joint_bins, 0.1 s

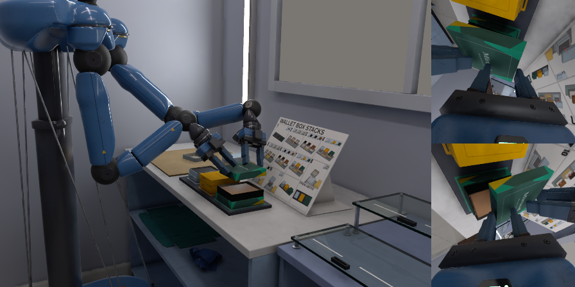R joints -16 -2 127 -23 -86 68, 523 -181 133, 67 -22 -70, 67 57 47, 33. L joints -22 43 63 35 -94 -39, 613 -140 136, -7 -60 -80, 92 28 -29, 52. Torso joints 637. Base. Camera 344 -1533 513, 9 97 -21, 100 -9 1

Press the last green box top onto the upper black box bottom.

128 128 128 128 128 128 87 128 127 129 128 127 128 138 128 128 125 126
